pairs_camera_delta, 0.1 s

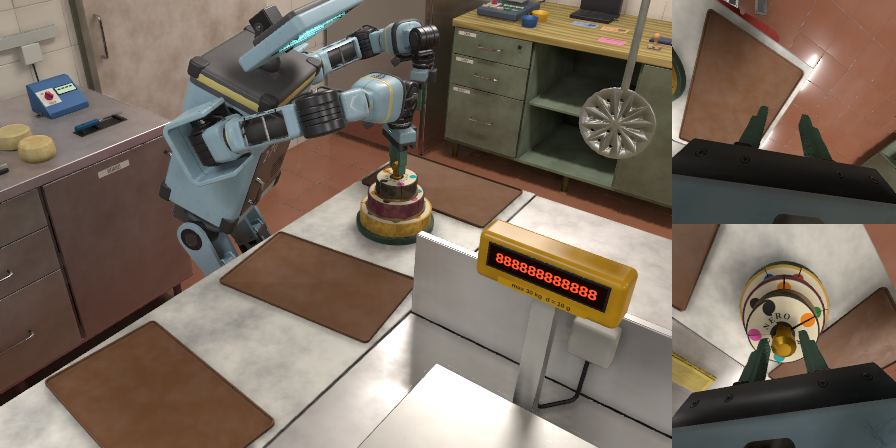R 166 -156 1752, 1 84 54, -34 -50 79, 41. L 266 -382 2054, 1 84 54, 36 -51 78, 44. Base. Camera 1003, -1 -84 -54

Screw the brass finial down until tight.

R: position x=+0 y=+0 z=+0 rotation rx=-0.2 ry=-25.1 rz=-16.1 | L: position x=+0 y=+0 z=+0 | base forward=+0 left=+0 turn_left=+0.0
